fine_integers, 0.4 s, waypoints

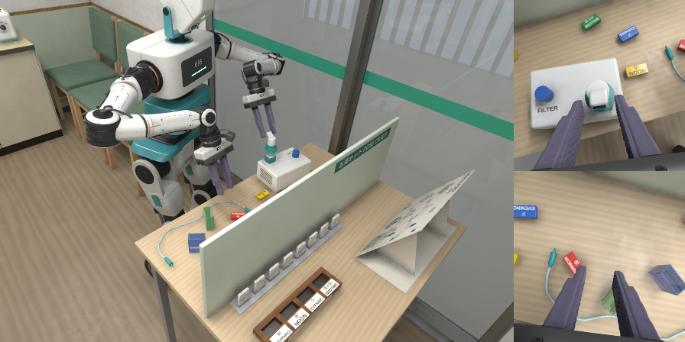R 416 -282 177, 32 -8 -95, -24 -97 0, 36. L 427 59 216, 44 -23 -87, -47 -88 0, 42. Base. Camera 867 -1079 972, -31 73 -62, 90 42 5
41625,-28217,17747,30367,-3776,5076,3559,42656,5905,21578,28347,-7168,7537,4155,0,0,0

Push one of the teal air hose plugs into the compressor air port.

40276,-31275,16441,30308,-4019,5061,3559,40120,5581,22632,28427,-6986,7486,3855,-11,-1,3
